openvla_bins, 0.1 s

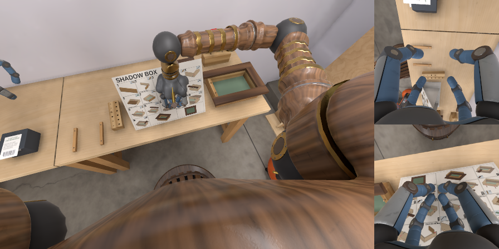R -57 -105 667, 1 42 91, -79 -56 26, 17, tips 0 -18 179, 18 0 179, 1 18 179, -18 0 179. L -687 -127 518, 0 42 91, -89 -41 19, 86, tips 0 53 179, 53 0 178, 0 -53 179, -53 0 179. Base. Camera 743, 0 -42 -91

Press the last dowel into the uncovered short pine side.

111 132 126 128 127 126 21 128 128 128 128 128 128 128 128 128 128 128 128 128 128 128 128 128 128 113 128 128 128 128 128 128 128 128 128 128 128 128 128 128 128
